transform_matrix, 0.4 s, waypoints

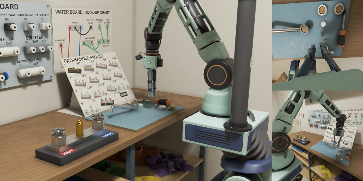R 459 -216 100, -1 0 -100, 21 -98 0, 21. Base. Camera -403 1182 467, 55 -81 -21, -82 -57 1
matrix: 0.977 0.214 -0.014 0.459 0.214 -0.977 0.002 -0.216 -0.014 -0.005 -1.000 0.100; gripper: 0.021
base: 0.000 0.000 0.000

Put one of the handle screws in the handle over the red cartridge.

matrix: 0.951 0.310 -0.010 0.463 0.310 -0.951 -0.003 -0.261 -0.010 -0.001 -1.000 0.079
